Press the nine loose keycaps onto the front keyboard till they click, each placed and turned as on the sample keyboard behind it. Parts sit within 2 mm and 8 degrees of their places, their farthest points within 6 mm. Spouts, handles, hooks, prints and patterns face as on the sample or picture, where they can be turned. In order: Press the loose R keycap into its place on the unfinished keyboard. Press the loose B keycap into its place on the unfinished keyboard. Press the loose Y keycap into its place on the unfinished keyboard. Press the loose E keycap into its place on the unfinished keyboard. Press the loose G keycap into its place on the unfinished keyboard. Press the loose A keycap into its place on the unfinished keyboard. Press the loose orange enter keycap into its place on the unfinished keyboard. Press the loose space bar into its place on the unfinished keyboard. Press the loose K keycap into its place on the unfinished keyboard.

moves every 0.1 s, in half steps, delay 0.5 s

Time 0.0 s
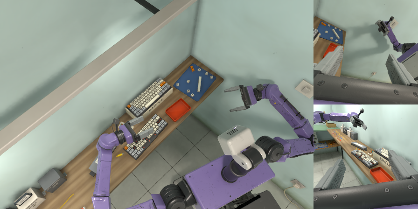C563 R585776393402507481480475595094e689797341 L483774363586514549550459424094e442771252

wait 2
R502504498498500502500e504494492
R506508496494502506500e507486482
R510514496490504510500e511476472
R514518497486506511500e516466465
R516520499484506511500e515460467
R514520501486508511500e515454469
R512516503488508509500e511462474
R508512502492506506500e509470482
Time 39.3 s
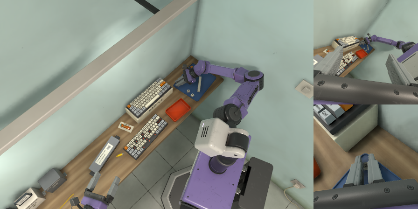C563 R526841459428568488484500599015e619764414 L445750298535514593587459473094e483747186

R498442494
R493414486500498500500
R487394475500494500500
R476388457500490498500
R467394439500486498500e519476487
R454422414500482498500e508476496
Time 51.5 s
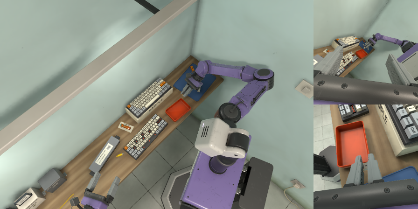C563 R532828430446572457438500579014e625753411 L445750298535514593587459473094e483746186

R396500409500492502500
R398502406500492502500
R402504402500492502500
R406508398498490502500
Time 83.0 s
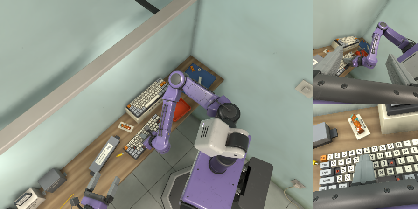C563 R471835368447571546565500576000e523755412 L445750298535514593587459473094e483747186

R504536510
R504538510
R506538510498500494500
hold
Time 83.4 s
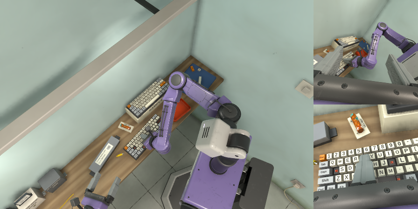C563 R471836368446570546565500576000e523756412 L445750297535514593587459473094e483746186

hold
hold
R502516506
R502494506496498490500
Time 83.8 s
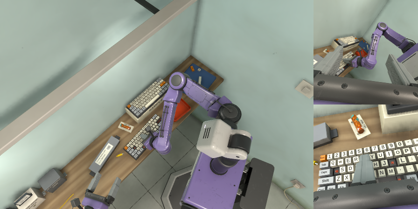C563 R471836368444568547565501576000e523757412 L446750297535514593587459473094e483746186

R509470528494490490500
R520450555492480490510
R541442582492472490508
R556452600492464490504
R565466611494462490500
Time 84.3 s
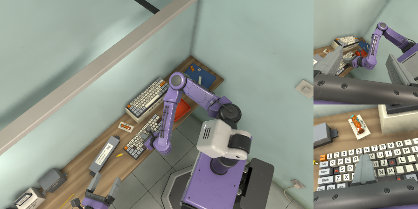C563 R471836368444568547565501576000e523756412 L446750297535514593587459473094e483747186

R569476613494462490507
R573484611494462492500
R576488607496464494507
R582492604496466498500
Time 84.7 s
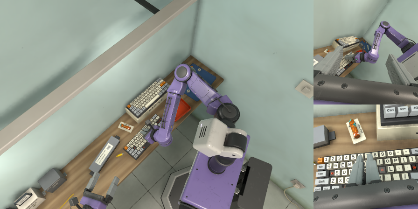C563 R474830375445573540558500582006e535751421 L444750298535514593587459473094e483747186

R586496602498468500507e711554423
R590500602500470500500e682546408
R594502602502470502500e644520406
R596504598502474504500e614504411
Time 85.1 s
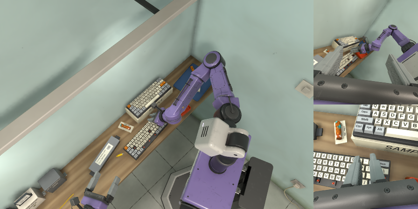C563 R485825394442578525538499592020e573747432 L445750298535514593587459473094e483747186

R600506594502476506500e594488418
R604508591502478508500e571492425
R606512589502480510500
R607520583501482514500
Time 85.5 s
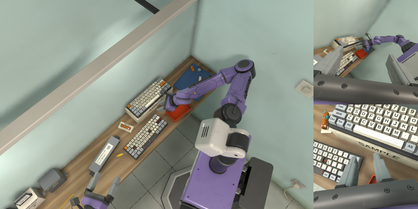C563 R499824411440579511520501598034e610755422 L445750298535514593587459473094e483747186

R607528577499484516500
R601538568499486516500
R592546558499488516500
R568548541
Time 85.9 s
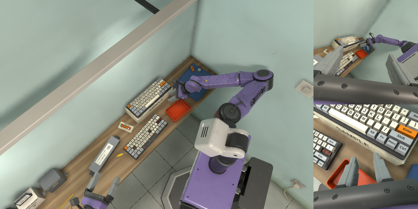C563 R515825428437577503505500600034e627755408 L445750298535514593587459473094e483747186

R543542524502496506500
R520528511502498502500
hold
hold
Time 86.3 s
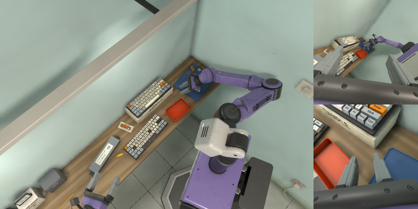C563 R533829441431572497496501600034e635759397 L445750298535514593587459473094e483747186

hold
hold
R500508500500500500496
R500516498500498500491
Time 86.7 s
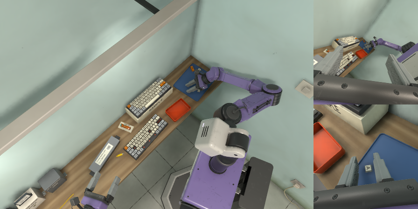C563 R543836447427568495493500600034e635765394 L445750298535514593587459473094e483747186

R500522498
R502522500500500500488
R502516500
R500510500
hold
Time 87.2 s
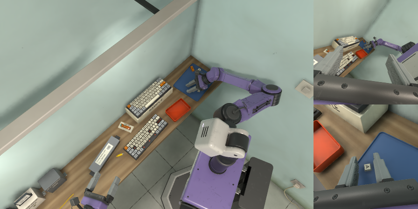C563 R543837447427568495493500600034e635765394 L445750298535514593587459473094e483747186

hold
hold
R500500500500500500491
hold
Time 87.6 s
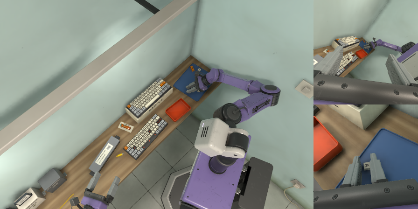C563 R543841447427568494492500600022e635767395 L445750298535514593587459473094e483747186

hold
hold
hold
hold
R500494500
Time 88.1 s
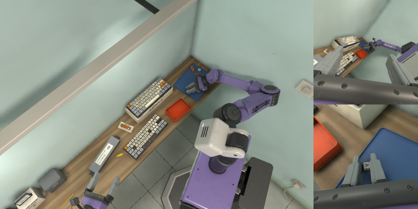C563 R543841447427568495492500600020e634767395 L445750298535514593587459473094e483747186

R498484500
R490468494
R475452483500498500500
R449444464500496498500
R424444447500492498500e493466526
R405450432500490498500e482464541
R395458423500488498500e474468551
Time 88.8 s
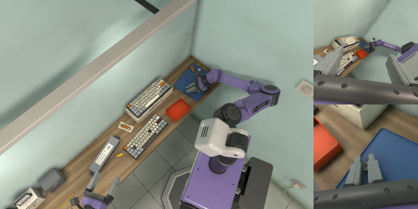C563 R543840447427568494492500600015e635767395 L445750298535514593587459473094e483747186

R393468417500488498500
R395474415500486498500
R398480410500484498500
R400486408500482498500
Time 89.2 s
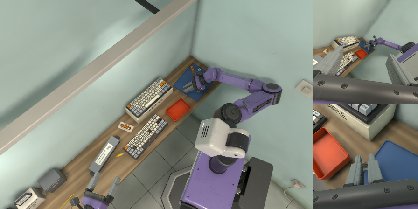C563 R536832442428569493490500600015e635763396 L445750298535514593587459473094e483747186

R402492404500482500500
R402494402500480500500
R406496400500478500500
R408498398500476500500
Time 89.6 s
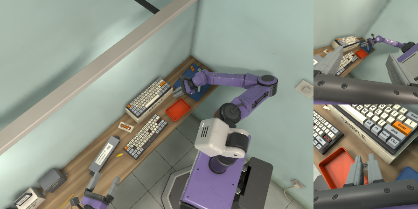C563 R518826429429570488483500599015e630758405 L445750298535514593587459473094e483747186

R410498396500476500500
R412500392500474500500
R417502390498472502500
R419504388498472502500e355480532 Le502500500
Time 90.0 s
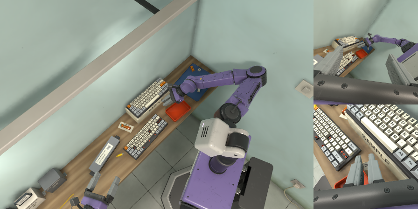C563 R502824413432571481473500596015e618756417 L445750298535514593587459473094e483747186

R421506387498470502500e353486518
R423510385500468502500e354492508
R427514383498466502500e352496494
R431516381498466504500e359502482
